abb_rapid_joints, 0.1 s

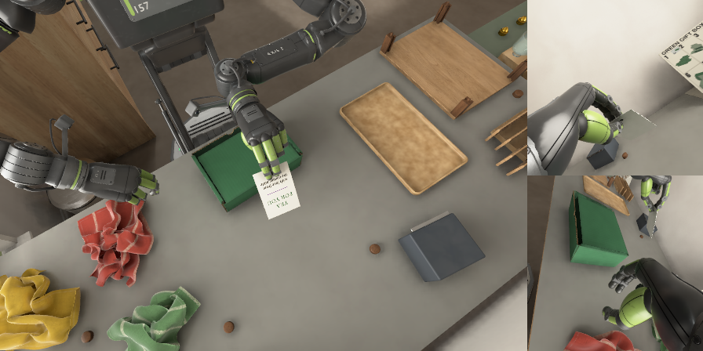R joints 46 73 -58 116 96 -49 -33, 409 -230 121, 2 8 -100, 43 90 8, 31, tips 15 23 124, 24 70 125, 6 70 125, -10 40 66, -21 39 59. L joints 60 29 -87 118 -24 -88 88, 544 46 207, 74 1 -67, -67 0 -74, 0, tips 15 -42 123, 23 -54 124, 6 -54 124, -10 -43 56, -22 -42 51. Torso joints 409. Base. Camera 765 -40 741, -38 12 -92, 43 90 -6
T_ROB_R: MoveAbsJ [45.7,72.6,-57.5,115.8,96.2,-49.1,-33.0], vmax, fine, tool0;
T_ROB_R: g_MoveTo 31.4;
T_ROB_R: Set_thumb [15.3,23.4,124.2];
T_ROB_R: Set_index [23.5,69.9,125.4];
T_ROB_R: Set_middle [6.1,69.7,125.4];
T_ROB_R: Set_ring [-9.6,39.8,66.0];
T_ROB_R: Set_little [-21.5,39.1,59.4];
T_ROB_L: MoveAbsJ [60.1,28.5,-86.8,117.5,-23.7,-88.3,87.6], vmax, fine, tool0;
T_ROB_L: g_MoveTo 0.0;
T_ROB_L: Set_thumb [15.3,-41.9,122.9];
T_ROB_L: Set_index [22.8,-53.5,124.1];
T_ROB_L: Set_middle [6.0,-54.3,123.9];
T_ROB_L: Set_ring [-10.5,-42.8,55.8];
T_ROB_L: Set_little [-22.1,-42.0,50.8];
Set_torso [409.1];
Set_base [0.0,0.0,0.0];

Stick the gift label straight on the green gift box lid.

T_ROB_R: MoveAbsJ [45.6,72.8,-57.5,116.1,96.2,-48.9,-33.0], vmax, fine, tool0;
T_ROB_R: g_MoveTo 31.2;
T_ROB_R: Set_thumb [15.0,23.7,124.5];
T_ROB_R: Set_index [23.5,70.1,125.5];
T_ROB_R: Set_middle [6.1,69.8,125.5];
T_ROB_R: Set_ring [-9.6,39.8,66.1];
T_ROB_R: Set_little [-21.3,39.1,59.5];
T_ROB_L: MoveAbsJ [60.0,28.5,-86.9,117.8,-23.8,-88.4,87.6], vmax, fine, tool0;
T_ROB_L: Set_thumb [16.3,-47.1,121.3];
T_ROB_L: Set_index [22.2,-50.3,122.9];
T_ROB_L: Set_middle [5.7,-52.4,123.1];
T_ROB_L: Set_ring [-10.7,-43.1,55.7];
T_ROB_L: Set_little [-21.6,-41.7,50.9];
Set_base [-44.1,0.3,3.5];
